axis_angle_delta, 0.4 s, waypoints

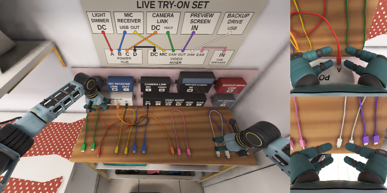R 341 -365 81, 18 -1 -98, -1 -100 1, 24, tips 19 -20 109, 19 20 109, -19 20 109, -19 -20 109. L 550 258 87, 7 0 -100, 3 100 0, 24, tips 19 20 109, 19 -20 109, -19 -20 109, -19 20 109. Base. Head 0 49. Camera 132 -1 670, 66 0 -75, 0 -100 0

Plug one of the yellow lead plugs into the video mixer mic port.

right position: 0.7 12.2 -0.8; rotation: 0.26 0.91 -0.33 2.6; gripper: 2.4; thumb: 0.0 -0.1 0.0; index: 0.0 0.0 0.0; middle: 0.0 0.0 0.1; ring: 0.0 0.0 0.0
left position: -8.2 -0.5 2.4; rotation: -0.01 0.00 1.00 21.2; thumb: 0.0 0.0 0.0; index: 0.0 0.0 0.0; middle: 0.0 -0.1 0.0; ring: 0.0 0.0 0.0
base: 0.0 0.0 0.0
